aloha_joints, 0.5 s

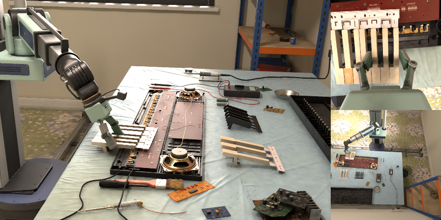R joints 55 83 89 89 25 -65 122, 523 -529 716, 49 -4 -87, -8 -100 0, 70. Torso joints 503. Base. Camera 739 -1634 1228, -6 94 -34, 100 7 2
[0.963, 1.448, 0.089, 0.089, 0.428, -1.142, 2.134, 0.73, 0.503, 0.000, 0.000, 0.000]

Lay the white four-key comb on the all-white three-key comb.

[0.963, 1.446, 0.089, 0.089, 0.428, -1.140, 2.134, 0.32, 0.503, 0.000, 0.000, 0.000]
